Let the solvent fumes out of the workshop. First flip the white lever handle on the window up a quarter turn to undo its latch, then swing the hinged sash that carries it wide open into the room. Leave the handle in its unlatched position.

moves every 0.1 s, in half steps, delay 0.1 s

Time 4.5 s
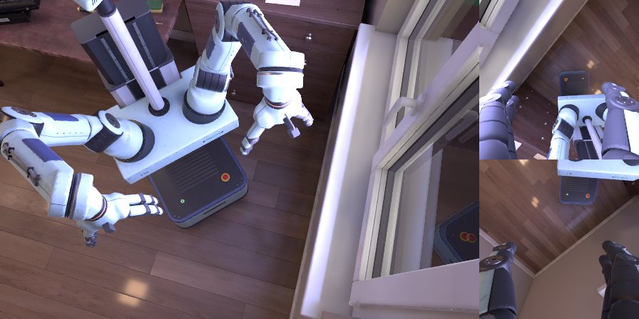C569 R414731293500600500586500550153t500408677i515590678m485590678e352699344 L511719349500600500414500450152t500592677i515409678m485409678e486697420

hold
R500496500 L500496500
R500484500e500484500 L500484500e500484500
R500470500e500468500 L500470500e501468502
R500456500e500458500 L500454500e499458498
R500446500e505458497 L500446500e495458488
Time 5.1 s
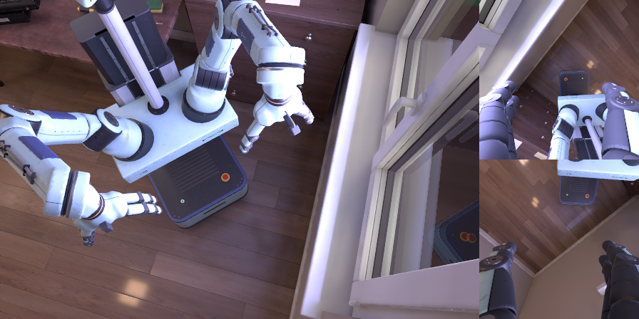C569 R414725293500600500586500550153t500408677i515590678m485590678e353694344 L511713349500600500414500450152t500592677i515409678m485409678e485691419

R500446500e505458497 L500446500e496458491
R500454500e502458501 L500454500e499458498
R499460502e499458502 L500460500e501458502
R500458500e500458500 L500458500e500458500
R500460500e498458499 L500458500e499458502
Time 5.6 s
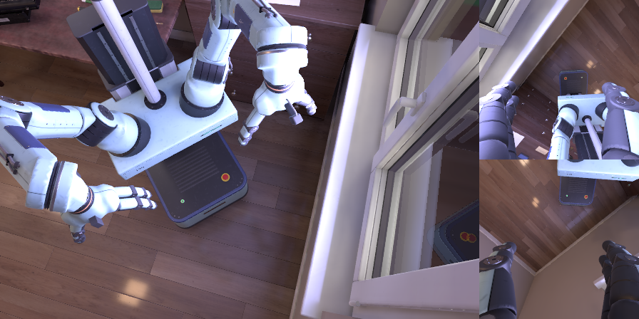C569 R414714293500600500586500550153t500408677i515590678m485590678e353685344 L511701349500600500414500450152t500592677i515409678m485409678e485682418

R500460500e500458500 L500458500e500458500
R500458500e500458500 L500458500e500458500
R500460500e498456501 L500462500e501456504
R500472500e493458502 L500472500e505456514
R500486500e493474502 L500486500e505474512
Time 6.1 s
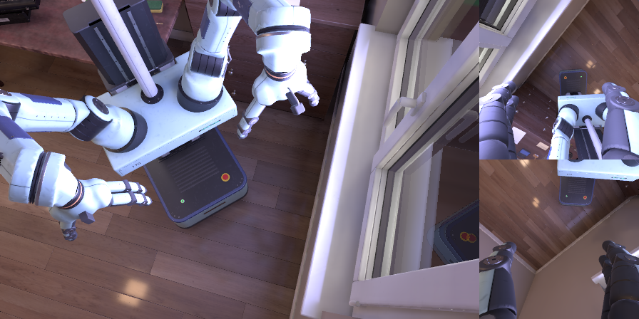C569 R414703293500600500586500550153t500408677i515590678m485590678e353674344 L511691349500600500414500450152t500592677i515409678m485409678e485671418

Le503492505
hold
hold
hold
hold
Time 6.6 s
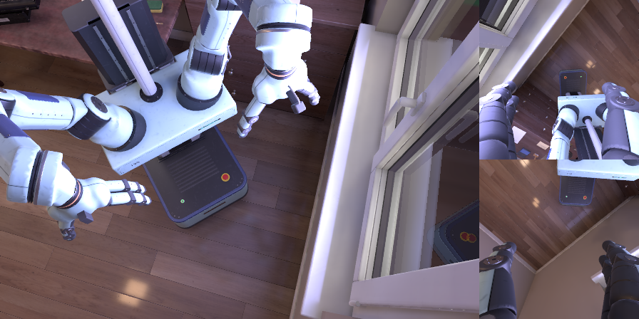C569 R414702293500600500586500550153t500408677i515590678m485590678e352670344 L511690349500600500414500450152t500592677i515409678m485409678e486668420

R511500505497506497500t500503500i500497500m500497500 L499504512
R526500513494514492500t500506500i500494500m500494500 L500512523
R543500524493524486500t500509500i500491500m500491500 L499520541
R558500530491532481500t500510500i500490500m500490500e491488533 L498528553
R566502532490536477500t500510500i500490500m500490500e491486543 L496532561
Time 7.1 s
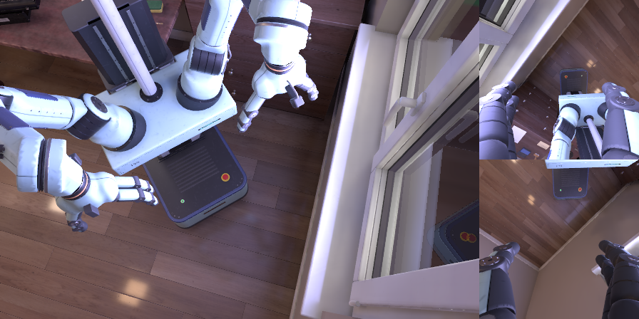C569 R421703296507600496592496539144t500416677i515582679m485582679e351670346 L511693355500600500414500450152t500592677i515409678m485409678e487667427

R571500535493538473500t500508500i500490500m500490500e489486543 L495536565
R573500536493540471500t500506499i500490499m500490499e488488538 L495536567
R576502534496542470500t500506499i500490499m500490499e486490536 L495536567
R578502535498542467500t500506500i500489500m500489500e487492532 L497538567
R578502535501540465500t500507500i500489500m500489500e487494527 L496538569
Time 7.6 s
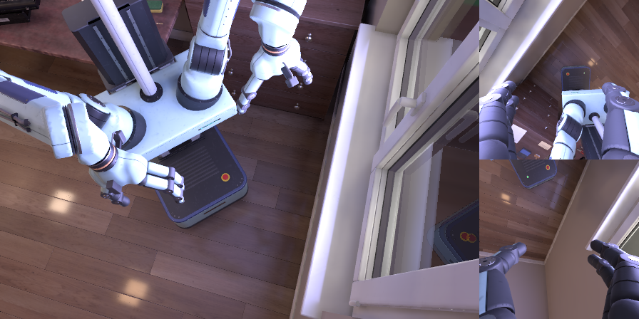C569 R443703305528594483596472501113t500429676i515564678m485564678e349666357 L510704374500600500414500450152t500592677i515409678m485409678e489667454

R577502537503540464500t500508500i500489500m500489500 L496538569
R579504537507540465500t500509500i500489500m500489500 L496538569
R581504538510540463500t500509500i500489500m500489500 L496540571
R583504536512538462500t500509500i500495500m500495500 L496540571
R583504538516536461500t500509500i500495500m500495500e506496516 L495540573
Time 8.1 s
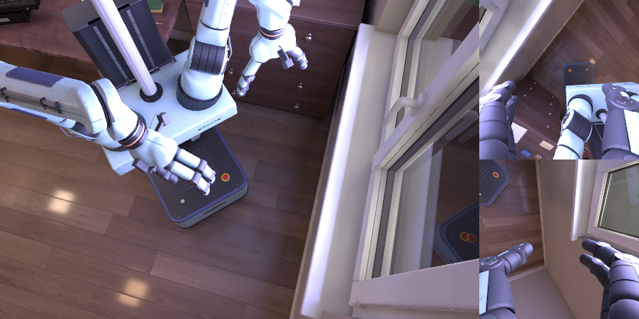C569 R462704314546585476580448469087t500440677i515550678m485550678e349665360 L509714391500600499414500450152t500592677i515409678m485409678e489671471

R583504538519536459500t500509500i500496500m500496500e512494518 L495540573
R591504540524538457500t500509500i500496500m500496500e518494517 L497542574
R594504543526538457500t500505500e525494515 L497542576
R587504537527534462500t500501500i500499500m500499500e529494516 L498540572
R582504536528530464500t500505500i500495500m500495500 L496534561
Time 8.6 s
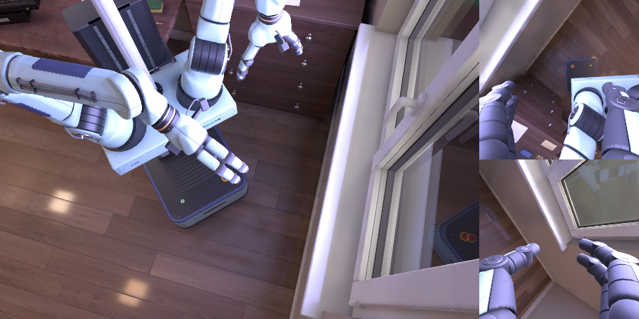C569 R485705324564571472544436437071t500452677i515545678m485545678e353664363 L508725410500600499414500450152t500592677i515409678m485409678e487680492

R580504533528526464500t500502500i500499500m500499500 L496530553
R571504529527524468500t500505500i500497500m500497500 L497526545e493530542
R556502523521518475500t500499500i500502500m500502500 L499520537
R537502516515510483500t500499500 L498512524
R515502506506504491500
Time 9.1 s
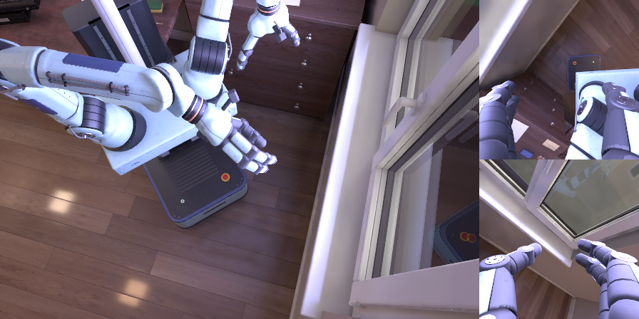C569 R504705332576559473511446416067t500455677i515544678m485544678e363663366 L507732423500600499414500450152t500592677i515409678m485409678e485689505

Ri500501500m500501500
hold
hold
hold
R502500501 L500500500
R503500503
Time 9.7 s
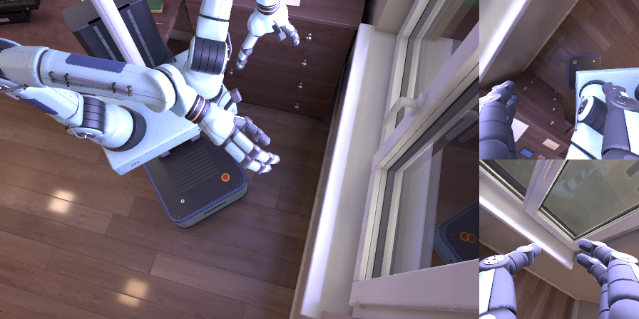C569 R504706332577558473510447416068t500454677i515544678m485544678e363663366 L507732423500600500414500450152t500592677i515409678m485409678e484689505

R508504508499500502500
R513506514
R516508517497498503500
R520510520497498503500e522502495
R526512526497498503500e527502493
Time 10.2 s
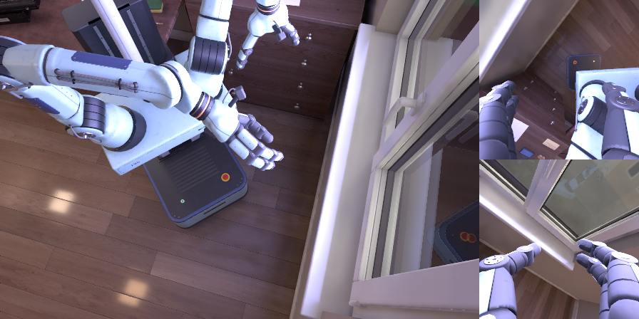C569 R507707334576559473512446417068t500454677i515544678m485544678e366663367 L507732423500600500414500450152t500592677i515409678m485409678e484689505

R530516527497498505500e533504494
R533516533497496505500e536504497
R535518538497496505500e538506496
R539518539497498503500e541508494
R541522540497498503500e545510493
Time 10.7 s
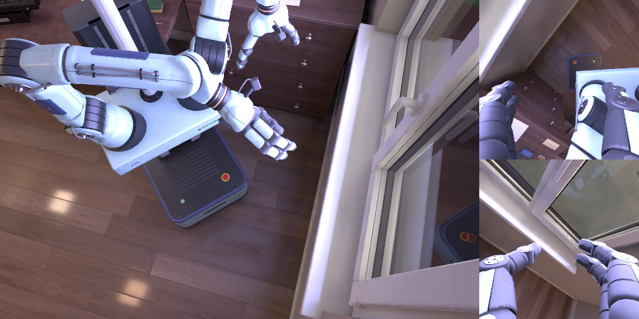C569 R515711343574561473516444419068t500454677i515544678m485544678e374664365 L507732423500600500414500450152t500592677i515409678m485409678e484689506

R545522543e548512492
R544520545499498502500e548512490
R546520547e551516488
R546518547501498498500e551518487
R548518546e552520485
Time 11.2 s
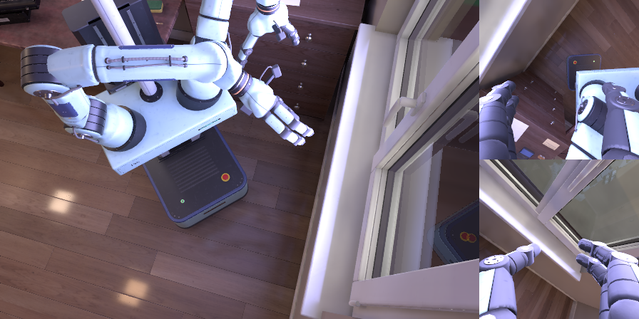C569 R526716354573563473519444419068t500454677i515544678m485544678e387668363 L507732423500600500414500450152t500592677i515409678m485409678e484689505

R548514546503500497500e552522483
R547510543506500493500e551526480
R545508543508500492500e547528477
R544504538511502490500e548530475
R545500535511504490500e548532475
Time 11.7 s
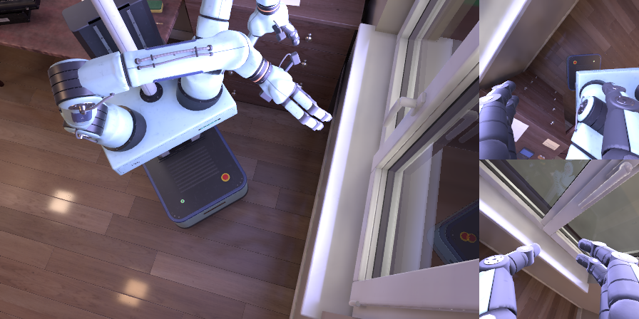C569 R539720366575561475517446417068t500454677i515544678m485544678e401674358 L507732423500600500414500450152t500592677i515409678m485409678e484689506

R542496530511504488500e546534475
R541492523514506487500e542536474
R539488516516506486500e541538471
R537486510516508486500e539538471
R533484500518510486500e535538470
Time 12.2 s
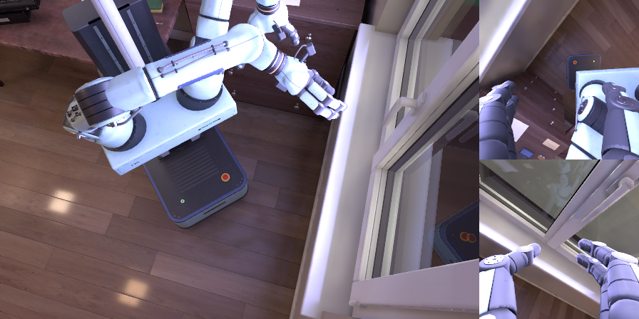C569 R550719373580556478507455411068t500454677i515544678m485544678e413683352 L507732423500600500414500450152t500592677i515409678m485409678e484689506

R532482496519510484500e532540471
R530482489519510484500e528540472
R525482482520510487500e526538472
R523482477520512487500e524536473
R522482473520512487500e521536475
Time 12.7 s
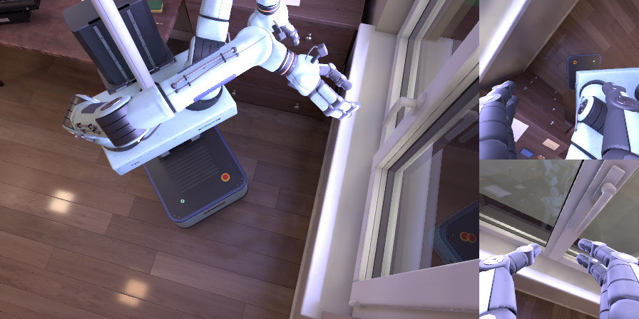C569 R558714372584550480494471404068t500454677i515544678m485544678e422693345 L507732423500600500414500450152t500592677i515409678m485409678e484689506

R518484472518512488500e519534476
R514484469517512490500e516532479
R513488468515512490500e513530481
R510490470515510491500e511526482
R509490473513508491500e508522484
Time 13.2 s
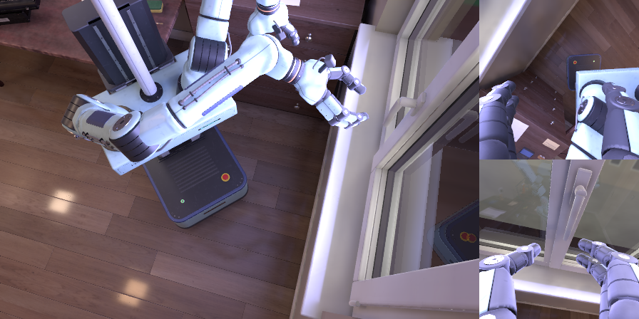C569 R563710364587545478481489402068t500454677i515544678m485544678e427702339 L507732423500600500414500450152t500592677i515409678m485409678e484689506

R507494475510508492500e507518487
R506496479507508496500e504514493
R504496486507506498500e505510497
R502498492e503508497
R499498496
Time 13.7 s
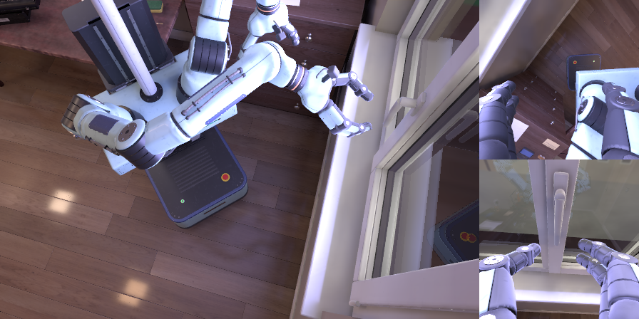C569 R565708358587543476474499403068t500454677i515544678m485544678e429707337 L507732423500600500414500450152t500592677i515409678m485409678e484689506

R499498498501500498500
hold
hold
R511504497
R523510492
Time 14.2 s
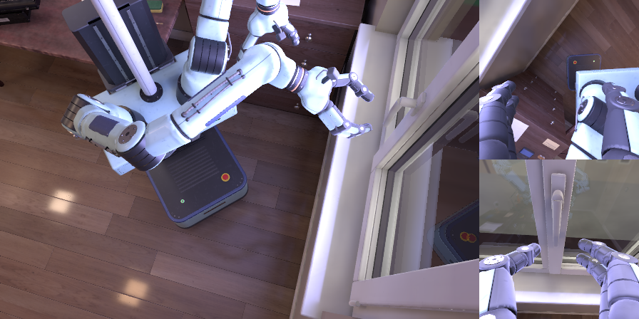C569 R565708357588542476474500404068t500454677i515544678m485544678e429707336 L507732423500600500414500450152t500592677i515409678m485409678e484689505

R535516484
R544518481
R549518478 L500500500
R549518480
R538514483498500499500
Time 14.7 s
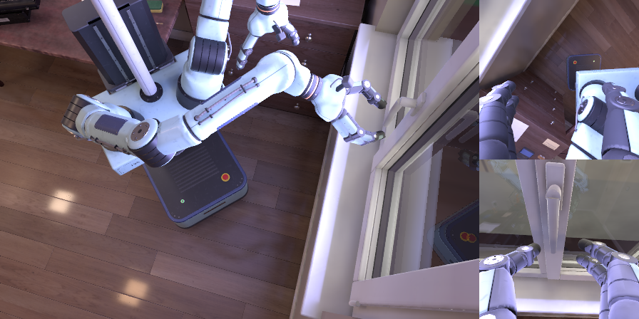C569 R574712353587543476474500404068t500454677i515544678m485544678e435712340 L507732423500600500414500450152t500592677i515409678m485409678e484689505

R522508485
R508502479491500502500
R496496468484500504500
R488488458474500505500
R484482450467502508500
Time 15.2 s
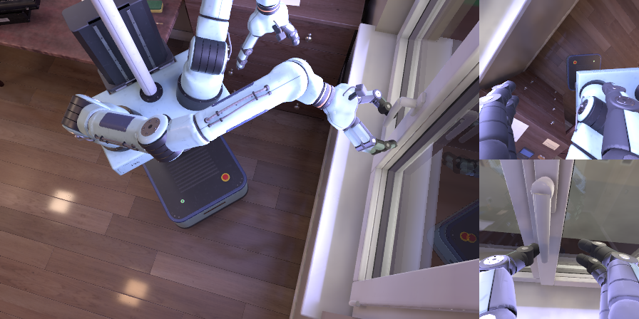C569 R580713348587543474474494404069t500453677i515544678m485544678e439714344 L507732423500600500414500450152t500592677i515409678m485409678e484689506

R482476442462502511500t500507500
R482472435462504511500t500514499
R483470429462504511500t500522499e495488505
R482468427460506510500t500531499e495490505
R480464427458506510500t500539499
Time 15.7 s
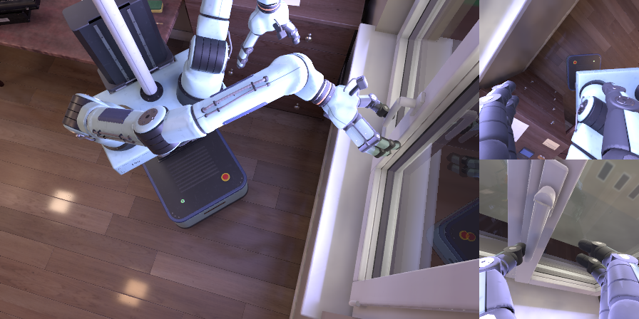C569 R578708342584540462479459411093t500429675i515544678m485544678e438709348 L508733425500600499414500449152t500592677i515409678m485409678e484688506

R480458435459506508500t500543498
R482454442459506508500t500548497
R485450448459504508500t500550495
R487446455459504508500t500549493
R487442462459504506500t500546491
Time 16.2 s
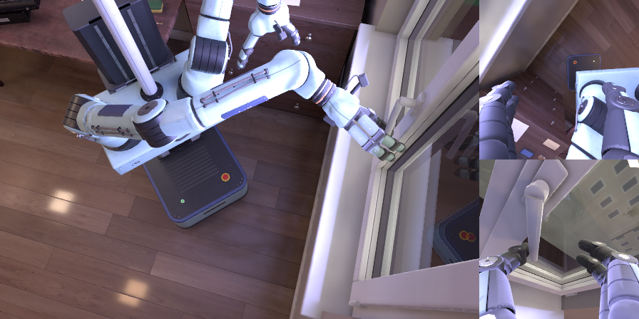C569 R576702335580533450483432429082t500440677i515544678m485544678e437707351 L508732424500600500414500450152t500592677i515409678m485409678e484688505

R488438468459504506500t500542491
R488436474459504506500t500538491
R489434480461502506500
R487434486462502504500
R488432491460502504500
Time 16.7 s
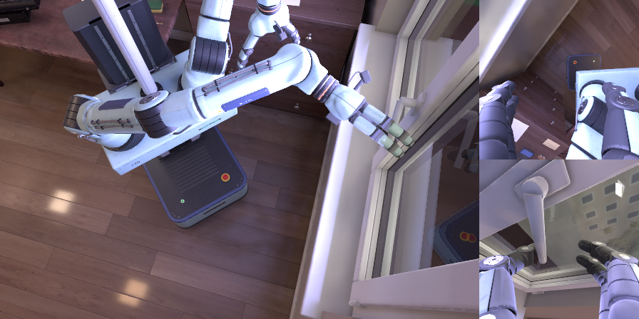C569 R576694332577521440491411456068t500454676i515544678m485544678e438705357 L508732423500600500414500450152t500592677i515409678m485409678e484689505

R490432497459502506500
R491430502459500506500
R492432506462500504500t500532492
R492438508468500504500
R492446508475500502500
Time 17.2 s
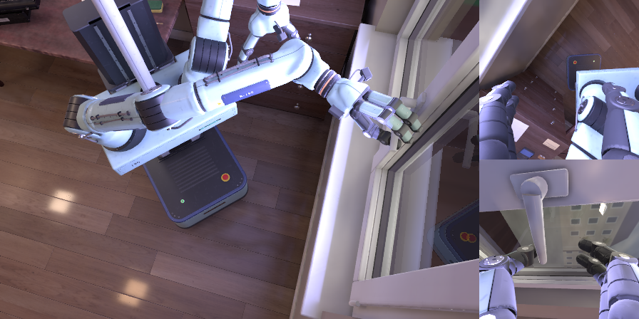C569 R576686332576507436499401489067t500455676i515544678m485544678e438703361 L508732423500600500414500450152t500592677i515409678m485409678e484689505

R492460508t500531492
hold
hold
hold
R495482503t500518498i500498500m500498500
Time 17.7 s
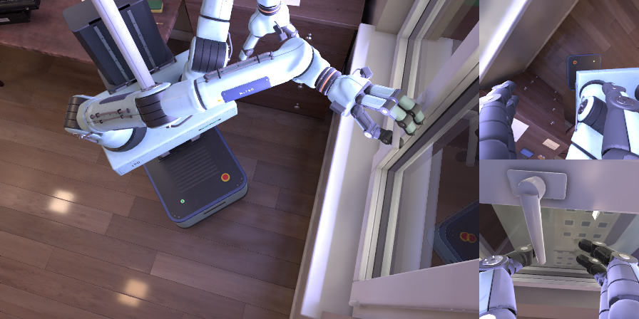C569 R577683332576502435502400499070t500453676i515544678m485544678e438703362 L508732423500600500414500450152t500592677i515409678m485409678e484689506

R498500501t500505500i500495500m500495500
R500520500499500498500t500501500
R500540500t500501500i500495500m500495500e495496497
R493548502t500502500i500499500m500499500e486486496
R486538505t500509499i500494499m500494499e481482493
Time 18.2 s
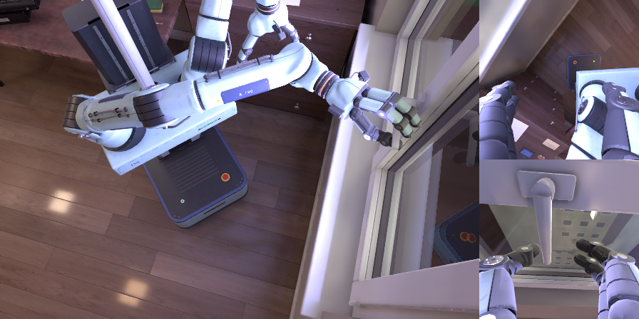C569 R576687333576499435499400501064t500453677i515540678m485539678e438702361 L507732424500600500414500450152t500592677i515409678m485409678e484688506

R487520503t500517497i500488498m500488498
Rt500501500i500498500m500498500
Rt500499501
Rt500497502
hold
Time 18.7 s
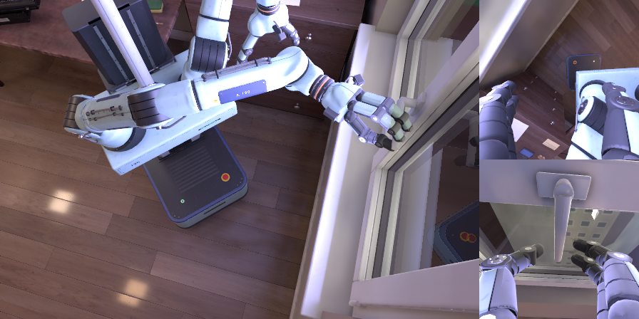C569 R575691333576500435500400500053t500460676i515536678m485536678e435700360 L507733423500600500414500450152t500592677i515409678m485409678e484689505

R498500499t500503500i500496500m500496500
Rt500505500
Rt500505500i500495500m500495500
Rt500505500i500496500m500496500
Rt500505500i500496500m500496500
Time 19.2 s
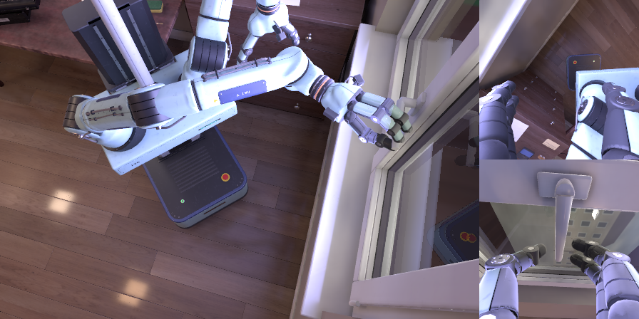C569 R574691333576500435500400500042t500466677i515531678m485531678e435700360 L507732423500600500414500450152t500592677i515409678m485409678e484689505

Rt500505500i500496500m500496500
Rt500505500i500496500m500496500
Rt500505500i500496500m500496500
Rt500505500i500496500m500496500
Rt500505500i500496500m500496500
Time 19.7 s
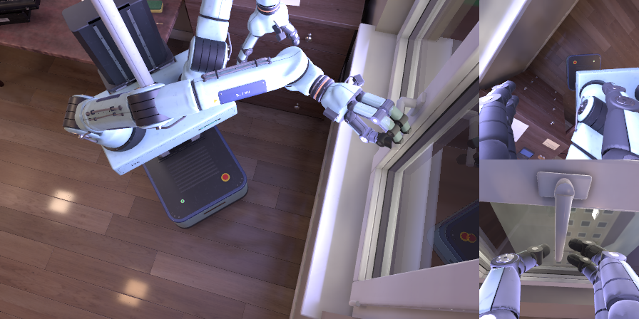C569 R574691333576500435500400500030t500473677i515526678m485526678e435700360 L507732423500600500414500450152t500592677i515409678m485409678e484689505

Rt500505500i500496500m500496500
Rt500505500i500496500m500496500
Rt500505500i500496500m500496500
Rt500505500i500496500m500496500
Rt500502500i500496500m500496500
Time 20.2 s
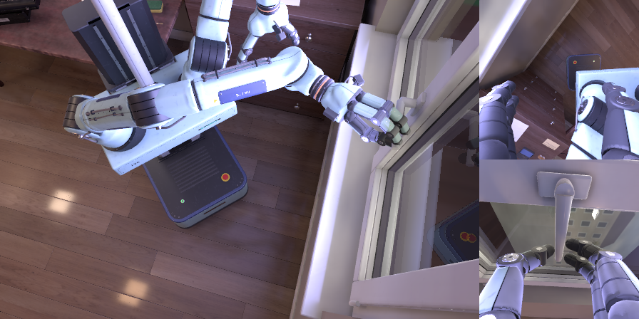C569 R574691333576500435500400500018t500480677i515520678m485520678e435700360 L507732423500600500414500450152t500592677i515409678m485409678e484689505

Rt500500499i500496500m500496500
Ri500496500m500496500
Ri500496500m500501500
Ri500496500
Ri500501500m500499500
Rt500507498i500495498m500493498
Rt500514495i500490496m500487496
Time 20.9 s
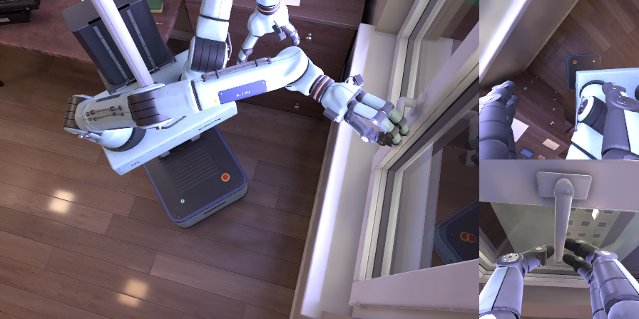C569 R574691333576500435500400500014t500480676i515516678m485518678e435700360 L507732423500600500414500450152t500592677i515409678m485409678e484689505

Ri500489496m500489496
Rt500513495i500489496m500489496
R498498501t500514495m500488496
R493498502500498500500
R485498502500494500500t500514494i500489495
R472498503500492500500t500516493i500487495m500486495
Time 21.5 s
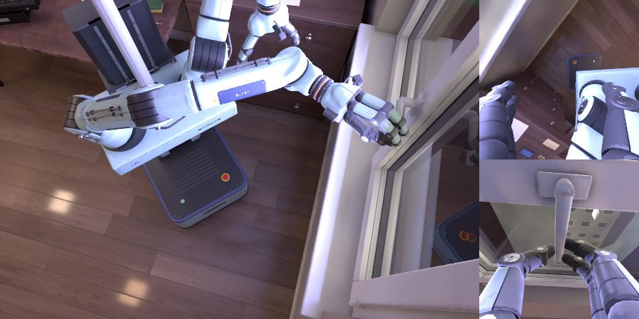C569 R574691333577500436500400500010t500482676i515514678m485516678e434699359 L507732423500600500414500450152t500592677i515409678m485409678e484689505

R462496502500488500500t500518492i500485494m500485494
R452496502500486500500
R442494501500482500500m500485494
R432494499500478500500
R423494494500474500500
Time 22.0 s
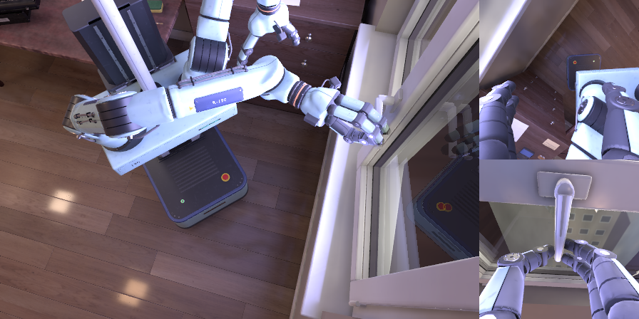C569 R563691334584500446500400501010t500482676i515513678m485515678e421690349 L507733423500600500414500450152t500592677i515409678m485409678e484689506

R416494490502474501500
R414494488502472501500
R415494484500472500500
R420494481500474500500
R427494479500476500500
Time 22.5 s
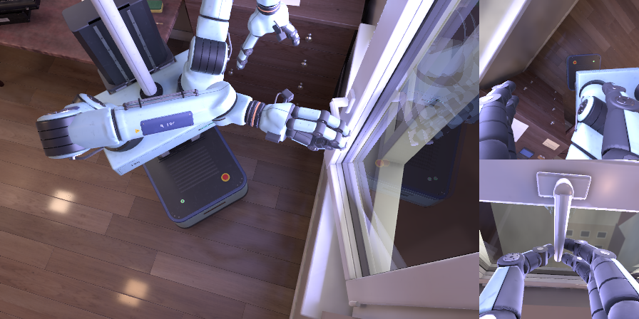C569 R542690331595500468500400500010t500482676i515513678m485515678e393682334 L507732423500600500414500450152t500592677i515409678m485409678e484689505

R433496478500476500500e410500464
R438496475500476500500e418506466
R441496474500478500500
R441496472500480500500
R442496470500480500500
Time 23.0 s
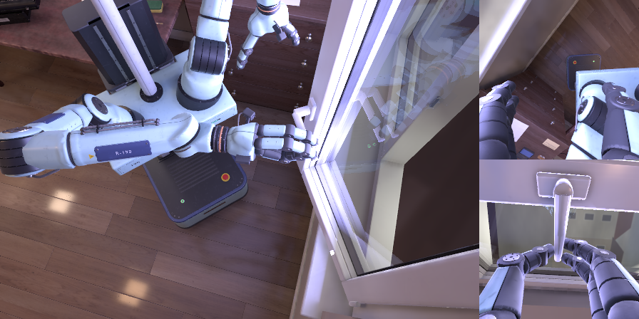C569 R524690324599501489501400500010t500482676i515513678m485515678e367684321 L507732423500600500414500450152t500592677i515409678m485409678e484689506

R442496468501478498500
R440498461501476498500
R436496454500474500500
R431496447500472500500
R432496443501472498500e451546466
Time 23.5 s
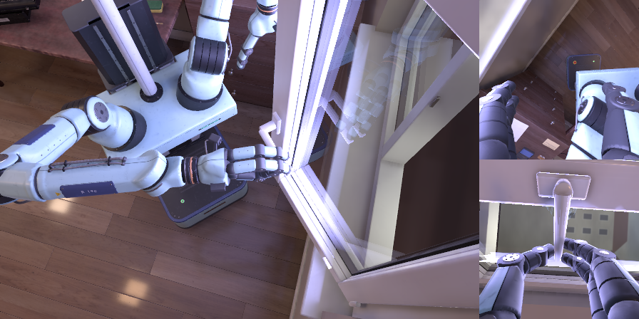C569 R509690314599501511501400501010t500481676i515513678m485514678e351697309 L507732423500600500414500450152t500592677i515409678m485409678e484689506

R437496440501472498500e464532480
R443496442501472498500e480526482
R448496439501472498500e493532478
R449496435501472498500e508538471
R450496431500472500500e521542468
